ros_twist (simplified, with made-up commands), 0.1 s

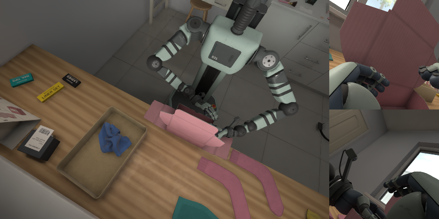R 413 100 839, 45 76 -47, 26 39 88, 81, tips 12 -10 103, 18 88 105, 3 90 105, -10 90 102. L 480 102 825, -2 -99 -10, -98 5 -22, 44, tips 14 -11 105, 18 -67 105, 4 -67 105, -11 -69 103. Base. Camera 915 -48 1664, -44 -11 -89, -45 88 11

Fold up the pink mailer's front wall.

right_twist: {linear: {x: 0.000, y: 0.000, z: 0.000}, angular: {x: 0.00, y: 0.00, z: 0.00}}
right_gripper: {position: 0.080}
right_thumb: {thumb_x: 0.000, thumb_y: 0.000, thumb_z: 0.000}
right_index: {index_x: 0.000, index_y: 0.000, index_z: 0.000}
right_middle: {middle_x: 0.000, middle_y: 0.000, middle_z: 0.000}
right_ring: {ring_x: 0.000, ring_y: 0.000, ring_z: 0.000}
left_twist: {linear: {x: -0.006, y: -0.001, z: -0.009}, angular: {x: -0.03, y: -0.22, z: 0.01}}
left_gripper: {position: 0.043}
left_thumb: {thumb_x: 0.000, thumb_y: 0.000, thumb_z: 0.000}
left_index: {index_x: 0.000, index_y: 0.000, index_z: 0.000}
left_middle: {middle_x: 0.000, middle_y: 0.000, middle_z: 0.000}
left_ring: {ring_x: 0.000, ring_y: 0.000, ring_z: 0.000}
cmd_vel: {linear: {x: 0.000, y: 0.000}, angular: {z: 0.00}}
